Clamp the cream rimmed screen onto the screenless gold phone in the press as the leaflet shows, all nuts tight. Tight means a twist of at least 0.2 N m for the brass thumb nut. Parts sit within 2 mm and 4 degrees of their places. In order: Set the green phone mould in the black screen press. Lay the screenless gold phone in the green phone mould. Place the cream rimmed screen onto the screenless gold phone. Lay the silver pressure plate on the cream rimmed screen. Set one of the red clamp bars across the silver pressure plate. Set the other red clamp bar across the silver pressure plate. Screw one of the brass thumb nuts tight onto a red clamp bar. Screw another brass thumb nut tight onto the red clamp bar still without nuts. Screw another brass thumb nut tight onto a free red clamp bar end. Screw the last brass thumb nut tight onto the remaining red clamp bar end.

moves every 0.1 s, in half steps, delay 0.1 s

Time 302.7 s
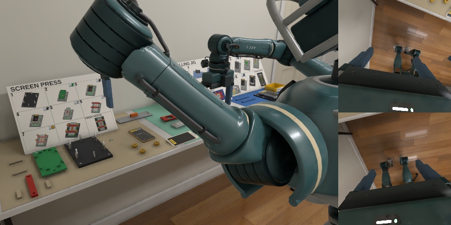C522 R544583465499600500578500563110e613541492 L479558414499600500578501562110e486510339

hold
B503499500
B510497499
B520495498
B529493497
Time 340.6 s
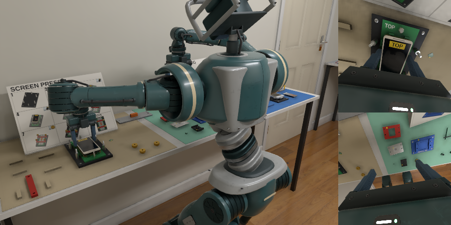C522 R513583555499600500582500557110e584541578 L411634497499600500581500558069e429560427

L500506500
L500506500
hold
hold
L501502498500500500515
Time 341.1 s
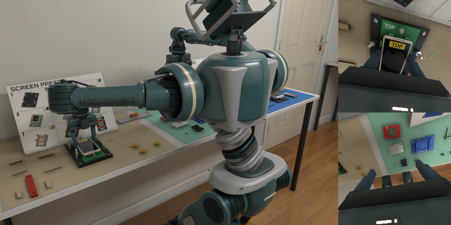C522 R513583555499600500582500557110e584541578 L411635497499600501581500558069e428560427

hold
hold
hold
hold
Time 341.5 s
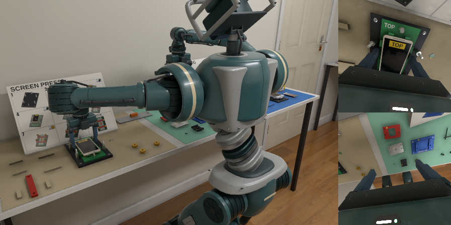C522 R513583555499600500582500557110e584541578 L411636497499600501581500558084e429560427

hold
L499484502
L499464502
L498444504500496500500
L497430512500486500460
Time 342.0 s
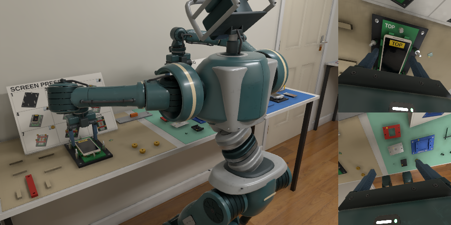C522 R513583555499600500582500557110e584541578 L411632497499600501581500558084e429559427

L491436531500466500460
L485454548500448500460e496476549
L483476558500438500461
L480492559500436500500
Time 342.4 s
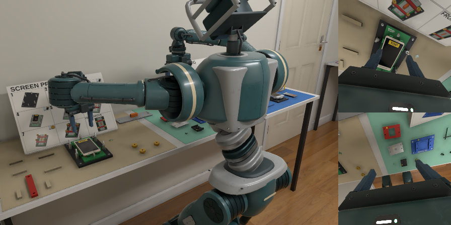C522 R513583555499600500582500557110e584541578 L409619504499600501565500576062e428555432

L484500552500444500500
L486500542500454500500
L491498529500468500500
L493500519500480500500
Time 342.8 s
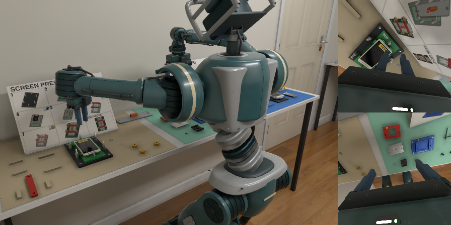C522 R513583556499600500582500557110e584541578 L405618515500600500527500596032e428554444

L497500510502490501500
hold
hold
hold
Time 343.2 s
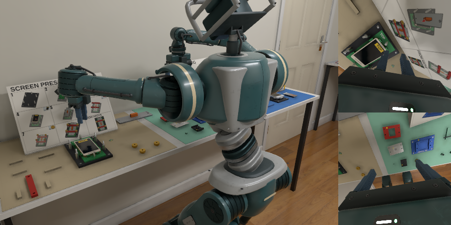C522 R513583555499600500582500557110e584541578 L404618518500600501517500598032e429554447

hold
B500498500
B500494500
L500500500 B500490500
B500486500
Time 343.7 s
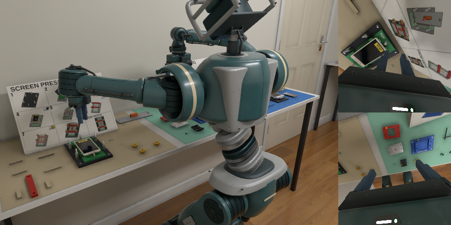C522 R514583556499600500582500557110e585541578 L405618518500600501518499598032e429554448

B501482500
B501478501
B502475501
B502472500
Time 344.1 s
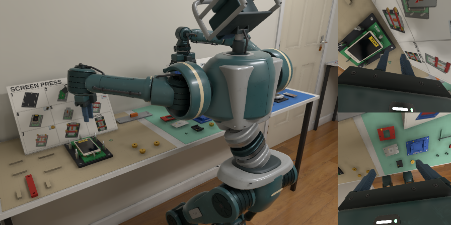C522 R520583561499600500582500558110e591541583 L411618523499600501518499598032e436554452

B502470500
B501468500
B501466501
B502464501
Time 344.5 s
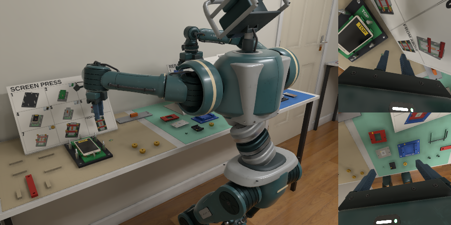C522 R531583569499600500582500558110e602541591 L422618531499600501518499598032e446554460

B502463501
B502463500
B502463500
B502464500
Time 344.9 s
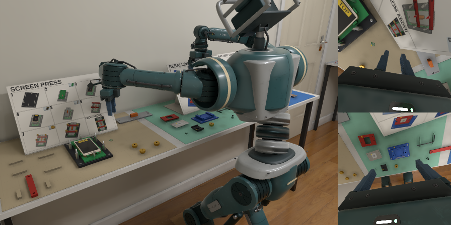C522 R543583579499600500582500558110e614541601 L434618540499600501517499598032e459554470

B502464501
B502465501
B502468500
B502470500
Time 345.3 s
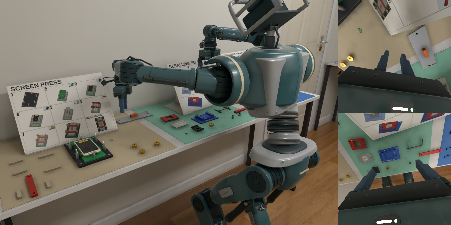C522 R556583589499600500582501558110e627541611 L447618550499600501517499599032e472554480

B501473501
B501476501
B501479500
B501482500
